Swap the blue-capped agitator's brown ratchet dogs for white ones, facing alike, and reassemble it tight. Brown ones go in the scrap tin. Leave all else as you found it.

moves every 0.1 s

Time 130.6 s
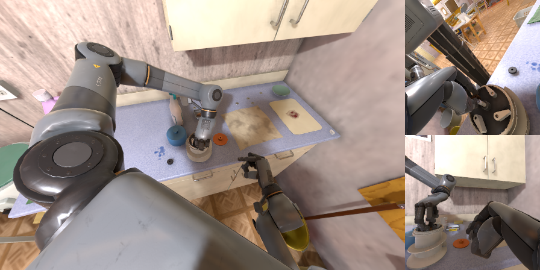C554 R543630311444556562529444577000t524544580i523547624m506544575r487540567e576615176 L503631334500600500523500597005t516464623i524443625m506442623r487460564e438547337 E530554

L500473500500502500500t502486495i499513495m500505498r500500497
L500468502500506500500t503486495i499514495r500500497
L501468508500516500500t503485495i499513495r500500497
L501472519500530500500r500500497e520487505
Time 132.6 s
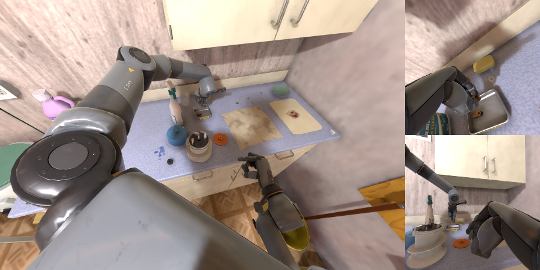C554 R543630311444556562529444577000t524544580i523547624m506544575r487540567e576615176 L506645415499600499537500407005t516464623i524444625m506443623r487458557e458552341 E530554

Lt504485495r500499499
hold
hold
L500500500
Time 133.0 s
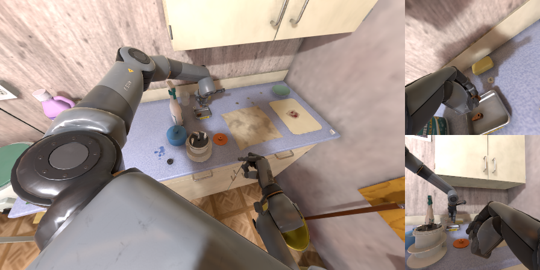C554 R543630311444556562529444577000t524544580i523547624m506544575r487540567e576615176 L505646416500600500535500406005t517465623i524444625m506443622r486457556e457552341 E530554

hold
hold
L508504494499500500500
L515509489
L515514489
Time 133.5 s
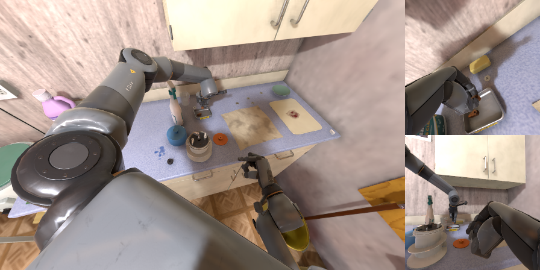C554 R543630312444556562529444577000t524544580i523547624m506544575r487540567e576615176 L508647414500600500535500406005t517465623i524444625m506443622r486457556e459553341 E530554

L510517492
L504518496
L501516498
L500509500
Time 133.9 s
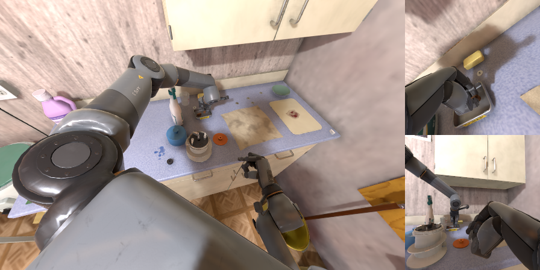C554 R543630311444556562529444577000t524544580i523547624m506544575r487540567e576615176 L511655412500600500535500406005t517465623i524444625m506443622r486457556e463557341 E530554

L500503500
hold
hold
L499501500
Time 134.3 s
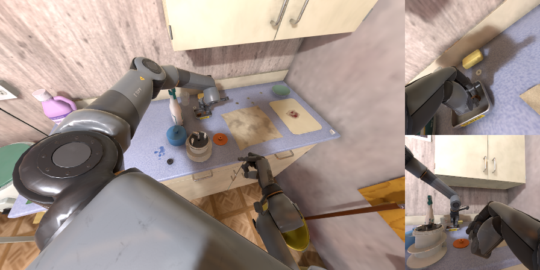C554 R543630312444556562529444577000t524544580i523547624m506544575r487540567e576615176 L511656412500600500535500406005t517465623i524444625m506443622r486457556e463558340 E530554

L500502500
L500503500
L500503500
L500503500
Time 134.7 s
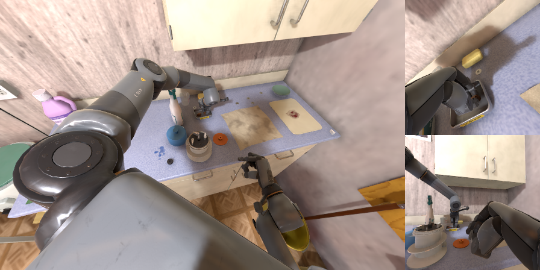C554 R543630311444556562529444577000t524544580i523547624m506544575r487540567e576615176 L511657412500600500535500406005t517465623i524444625m506443622r486457556e464559340 E530554

L500500500
hold
hold
hold
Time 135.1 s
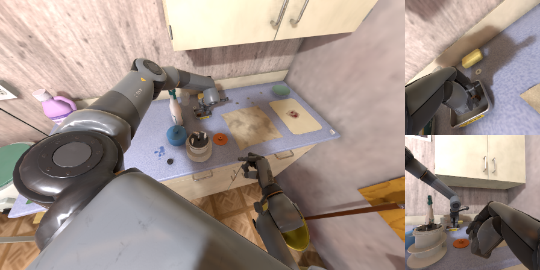C554 R543630312444556562529444577000t524544580i523547624m506544575r487540567e576615176 L511657412500600500535500406005t517465623i524444625m506443622r486457556e463559340 E530554

hold
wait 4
Lt502492498i499506498m500502499
L500500500500501500500t500501500i500501500m500501500
Li500499500m500499500
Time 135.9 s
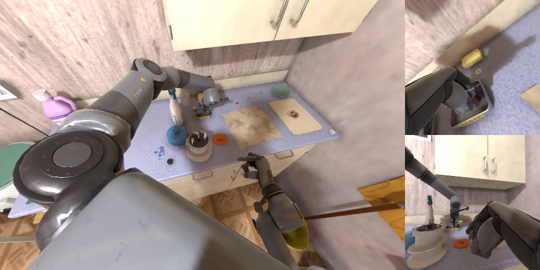C554 R543630312444556562529444577000t524544580i523547624m506544575r487540567e576615176 L511657412500600500535500406006t516466623i524443625m506443622r486457556e463559340 E530554

L500501500500502500500t500501500i500498500m500498500
Lt500501500i500498500m500497500
L500498500500501500500t500502500i500497500m500496500
L500488500t500506500i501491500m500494501r500501504
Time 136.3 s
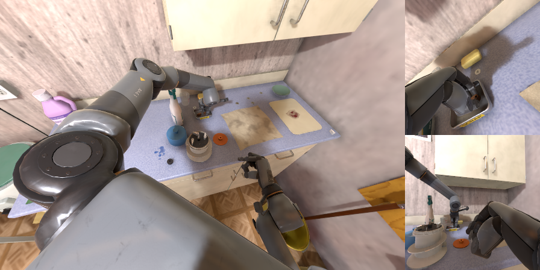C554 R543630311444556562529444577000t524544580i523547624m506544575r487540567e576615176 L511657412500600500533500406011t516468623i525441625m506440622r486457556e463558340 E530554

L499478498i501493499r500503506
L498472490501504500500t501503500m500496501r500502508
L495471480503508500500m500498501r500501506
L490477466505515500500r500500504
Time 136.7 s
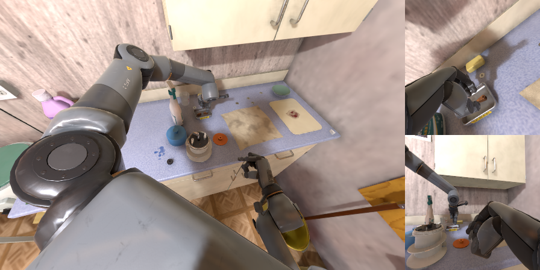C554 R543630311444556562529444577000t524544580i523547624m506544575r487540567e576615176 L510646407500600502527502404021t517472623i525434624m506435624r487460564e455548340 E530554

L487484454506521500500m500499501r500500503
L487488449506522500500
L488489451506521500500
L491492462504516501500
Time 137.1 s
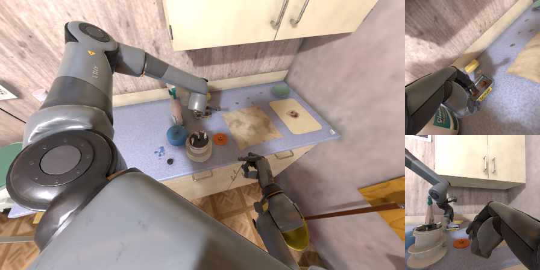C554 R543630312444556562529444577000t524544580i523547624m506544575r487540567e576615176 L505640388502599513496513401022t517472623i525434624m506434625r487460567e438537336 E530554

L494495474503511501500
L498498487501506501500
hold
hold
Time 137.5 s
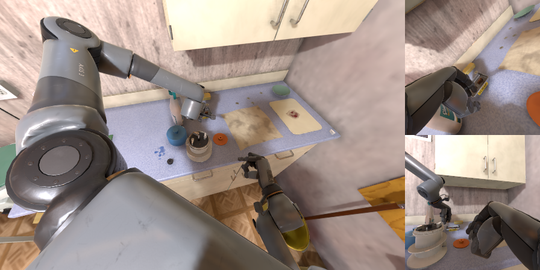C554 R543630312444556562529444577000t524544580i523547624m506544575r487540567e576615176 L503638381503599515486515402022t517472623i525434624m506434625r487460567e433536333 E530554

L500500500500500500500
hold
hold
hold
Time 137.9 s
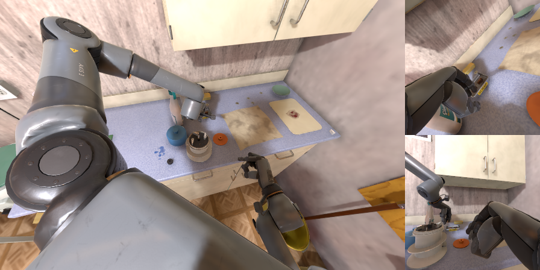C554 R543630312444556562529444577000t524544580i523547624m506544575r487540567e576615176 L503638381503599515486516402022t517472623i525434624m506434625r487460567e433536333 E530554

B502500495
B506500486
B511500474
R502501501 L503501501 B515500464
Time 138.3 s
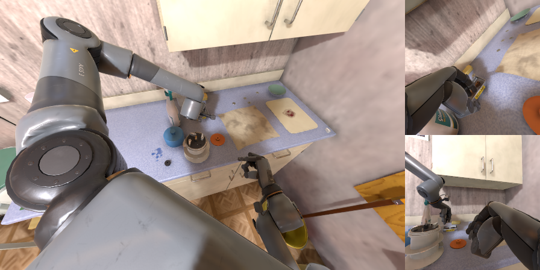C554 R543630312444556562529443577000t524544580i523547624m506544575r487540567e577615176 L503638381503599515486516402022t517472623i525434624m506434625r487460567e435536335 E530554

R503501501 B519499455
B522499447
B525499440
L501500500 B528498434
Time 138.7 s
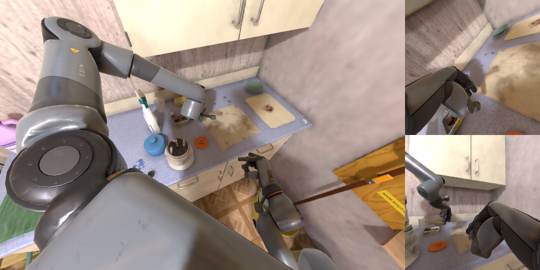C554 R543630311444556562529444577000t524544580i523547624m506544575r487540567e576615176 L503638381503599515486515402022t517472623i525434624m506434625r487460567e433536334 E530554

B531498428
B532498424
R502500500 L502500501 B533497422
R501500499 B534497418
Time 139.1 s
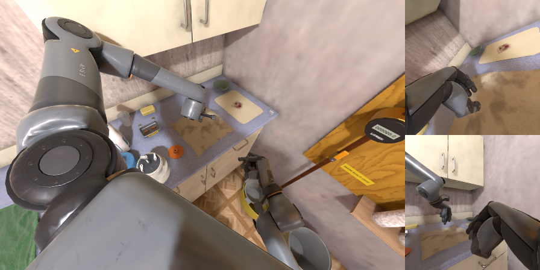C554 R543630311444556562529444577000t524544580i523547624m506544575r487540567e577615175 L503639381503599515486515402022t517472623i525434624m506434625r487460567e433536333 E530554

B535497419
B534497422
B533497423
B532497427
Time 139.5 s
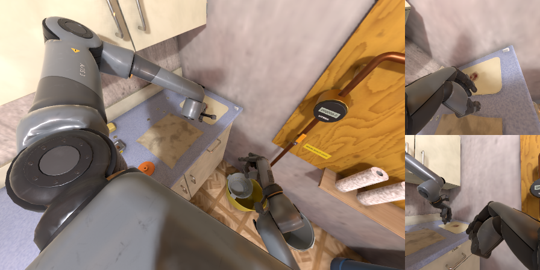C554 R543630311444556562529444577000t524544580i523547624m506544575r487540567e576615175 L503638381503599515486515402022t517472623i525434624m506434625r487460567e433536333 E530554

B530498433
B527498439
B524498444
L499499498 B521498451
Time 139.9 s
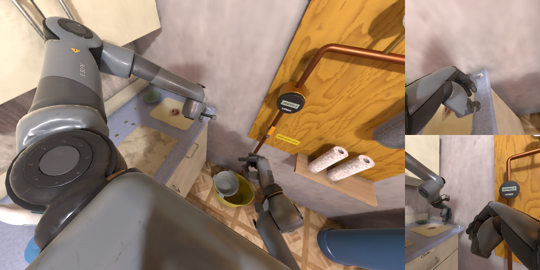C554 R543630311444556562529444577000t524544580i523547624m506544575r487540567e576615175 L503638381502599515486515402022t517472623i525434624m506434625r487460567e433536333 E530554

R499499499 B518499461
L498499499 B513499471
B509499480
R498499499 B505499488
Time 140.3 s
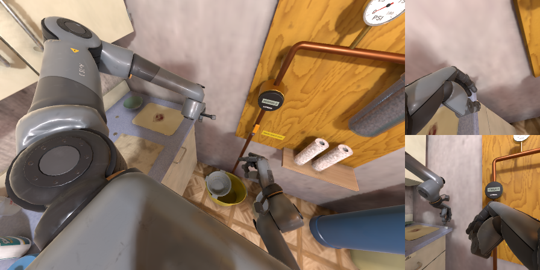C554 R543630311444556562529444577000t524544580i523547624m506544575r487540567e576615175 L503638381502599515486515402022t517472623i525434624m506434625r487460567e432536333 E530554

R498499499 L498499499
hold
hold
hold
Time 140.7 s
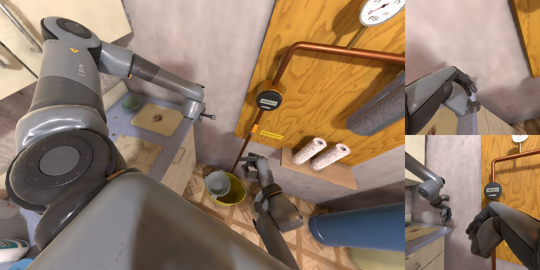C554 R543630311444556562529444577000t524544580i523547624m506544575r487540567e576615176 L503638381503599515486515402022t517472623i525434624m506434625r487460567e433536334 E530554

hold
L493503508500502500500 B500500500
L485506517500504500500
L478508524499506500500
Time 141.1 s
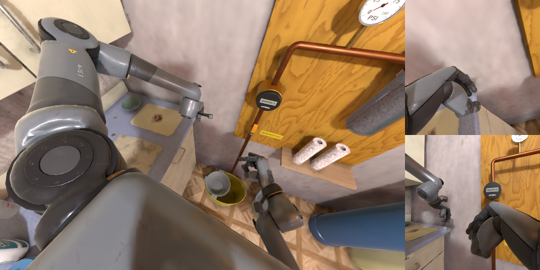C554 R543630311444556562529444577000t524544580i523547624m506544575r487540567e576615176 L501639384503599515484515403022t517472623i525434624m506434625r487460567e431536333 E530554

L473510529499507500500
L472511532500507500500
L472511532500507500500
L472510531500507500500
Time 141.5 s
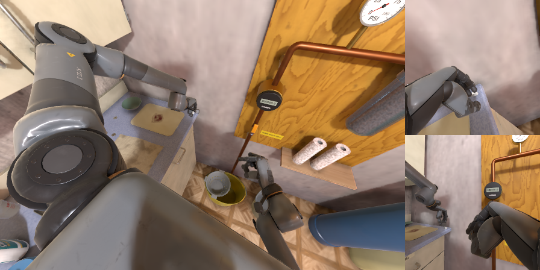C554 R543630311444556562529444577000t524544580i523547624m506544575r487540567e576615176 L488644398504599514472514405022t517472623i525434624m506434625r487460567e428537332 E530554

L473509530500507500500
L479508524500506500500
L486505517500504500500
L493502509
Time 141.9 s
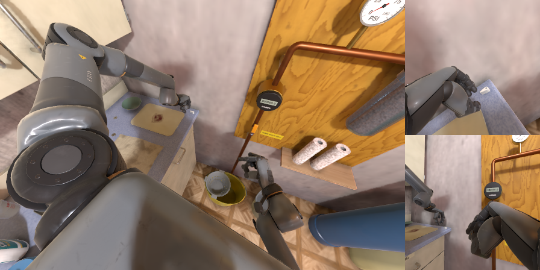C554 R543630311444556562529444577000t524544580i523547624m506544575r487540567e576615176 L480648408505599513465514408022t517472623i525434624m506434625r487460567e432538334 E530554

L498499503
hold
hold
hold
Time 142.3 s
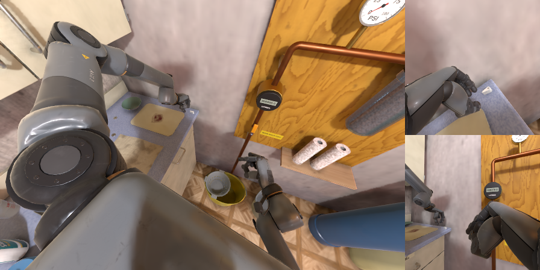C554 R543630311444556562529444577000t524544580i523547624m506544575r487540567e576615176 L478648410505599513464514408022t517472623i525434624m506434625r487460567e432538334 E530554

hold
L508503504499499500500t500502500i500499500m500499500
L516505508499497500500e517506508
L520506511499496500500e521508509
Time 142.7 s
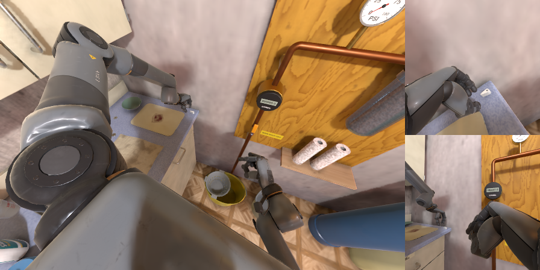C554 R543630311444556562529444577000t524544580i523547624m506544575r487540567e577615176 L481649411505599512465513407023t517473623i525433624m506433625r487460567e437539336 E530554

L519508510498496501500e521509508
L515508508499497500500e516510506
L508510504500498500500e509511504
L503510502500499500500e503511502
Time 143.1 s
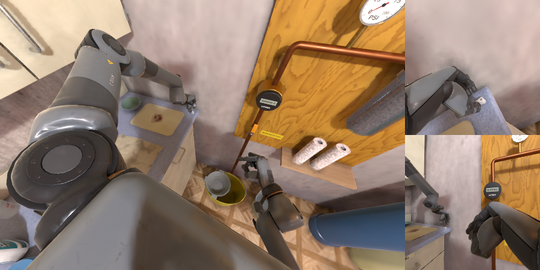C554 R543630311444556562529444577000t524544580i523547624m506544575r487540567e576615176 L488652414504599510470511405025t517474623i525433624m506433625r487460567e443543338 E530554

L500510501e500511501
L500511500e500510500
L500510500e502507500
L500506500e502505501
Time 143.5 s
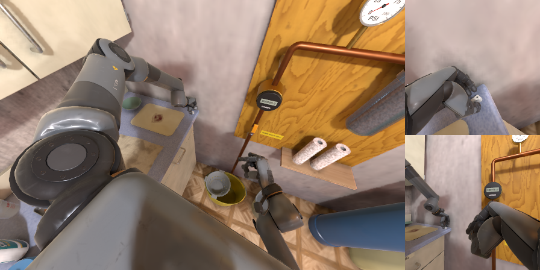C554 R543630311444556562529444577000t524544580i523547624m506544575r487540567e576615176 L488657414504599510470511405025t517474623i525433624m506433625r487460567e444547339 E530554

hold
hold
hold
L500500499t500495500i500504500m500505500
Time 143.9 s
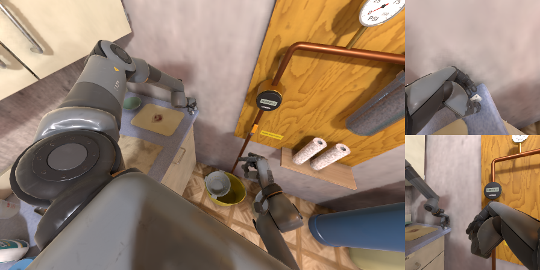C554 R543630311444556562529444577000t524544580i523547624m506544575r487540567e576615176 L488658414504599510470511405025t517474623i525433624m506433625r487460567e444548339 E530554

L500501499
Lm500505500
Lt500496500i500504500m500505500
L499493498500499500500t500497500i500504500m500505500
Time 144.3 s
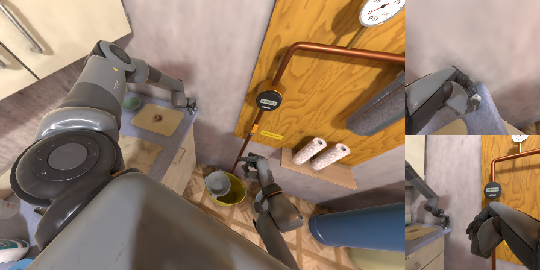C554 R543630311444556562529444577000t524544580i523547624m506544575r487540567e576615176 L488658414504599510470511405015t517469623i525437624m506439625r487460567e444548339 E530554

L497486496499497500500t500497500m500505500
L494482489498492500500t500496500i500504500m500505500
L490482482498488500500t500496500i500504500m500505500
L490484481498488499500t500496500i500504500m500506500
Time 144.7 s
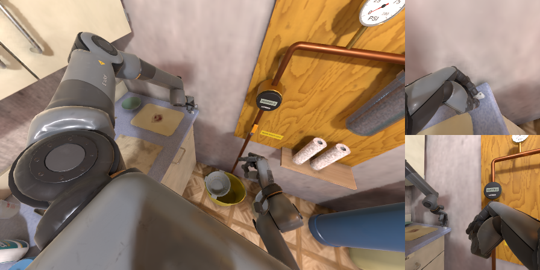C554 R543630311444556562529444577000t524544580i523547624m506544575r487540567e576615176 L485652410503600509481509402005t517465623i525442624m506445625r487460567e437543336 E530554

L491488484498490499500t500496500i500504500
L495495491499494500500t500496500i500504500
Lt500496500i500504500
Lt499500500i500501500
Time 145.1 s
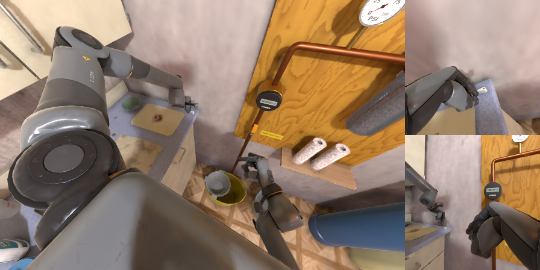C554 R543630311444556562529444577000t524544580i523547624m506544575r487540567e576615176 L483648405503600508491508401000t517460624i524446625m506449625r487460567e433540335 E530554

L500500500t500495498i500502499m500503498r500500499
L500500501t501492497i500504498r500500498
L503501505500504500500t501497499i500500499m500499499
L507504511501507500500t500507500i501492500m500490500r500500501
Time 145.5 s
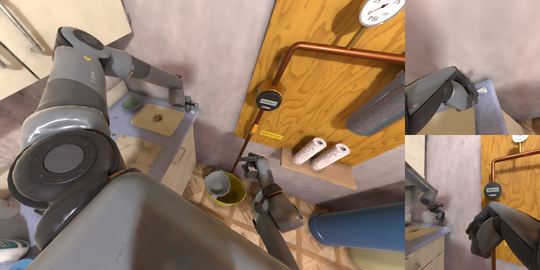C554 R543630311444556562529444577000t524544580i523547624m506544575r487540567e576615176 L484649406503600508488508401000t517459623i524447624m506450624r487460565e434540335 E530554

L508505514502509500500t500514501i501487501m500485501
L509505514502510501500i501488501m500486501
L507506513502509501500
L506507511501507500500
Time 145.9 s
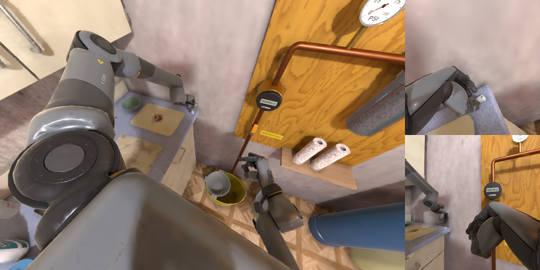C554 R543630311444556562529444577000t524544580i523547624m506544575r487540567e576615176 L487651412503599510475510404021t517471624i525434625m506435625r487460567e439543337 E530554

L504508507501505500500e506509502
L503508504t500501500e500512501
L499509501
L499509500
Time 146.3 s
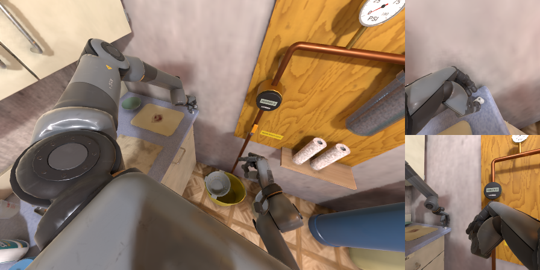C554 R543630311444556562529444577000t524544580i523547624m506544575r487540567e576615176 L488655414503599510471511405023t517473624i525433625m506434625r487460567e441547338 E530554

L500510500
L501509500
L500505500
hold
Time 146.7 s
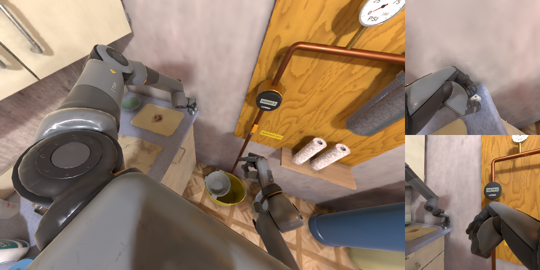C554 R543630311444556562529444577000t524544580i523547624m506544575r487540567e576615176 L488659414503599510471511405023t517473624i525433625m506434625r487460567e442550338 E530554

hold
hold
Lt500497500i500503500m500503500
Lt500495500i499506500m500505500
Lt500495500m500505500
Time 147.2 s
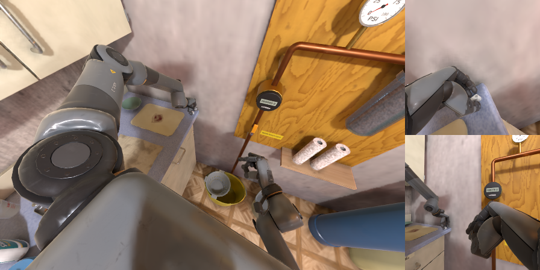C554 R543630311444556562529444577000t524544580i523547624m506544575r487540567e576615176 L488659414503599510471511405018t517471624i525436625m506436625r487460567e442550338 E530554

Lt500495500i499506500m500506500
Lt500495500i499506500m500506500
Lt500495500i499506500m500506500
Lt500495500i499507500m500506500
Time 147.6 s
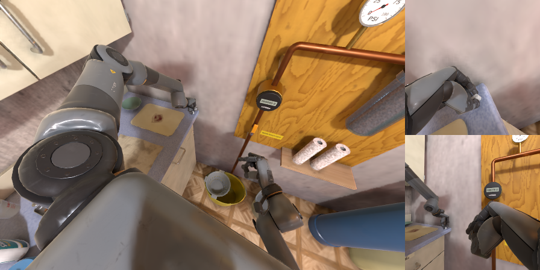C554 R543630311444556562529444577000t524544580i523547624m506544575r487540567e576615176 L488659414503599510471511405007t517466624i524442625m506443625r487460567e442550338 E530554

Lt500498499i500503499m500501499
Lt501491497i500505498m500503498r500500499
Lt502484494i499508496m500506496r500500497
L500499500t502480493i499510496m500508496
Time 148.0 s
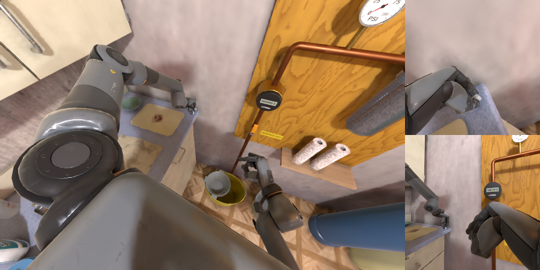C554 R543630311444556562529444577000t524544580i523547624m506544575r487540567e576615176 L488659414503599510471511405005t517465624i524443625m506444624r487460566e442550338 E530554

L500492499r500500497
L499486496499498500500i499511496r500500497
L495483488498492499500r500500497
L491482481498487499500r500500497
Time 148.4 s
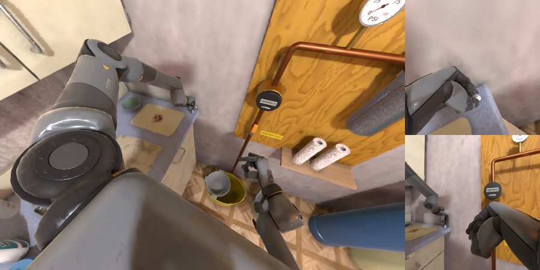C554 R543630311444556562529444577000t524544580i523547624m506544575r487540567e576615176 L487654412503600509476510403004t517464623i524443625m506445624r487460562e438546337 E530554

L491484481498487500500
L493488484498490500500r500500497
L497494491499494500500
hold
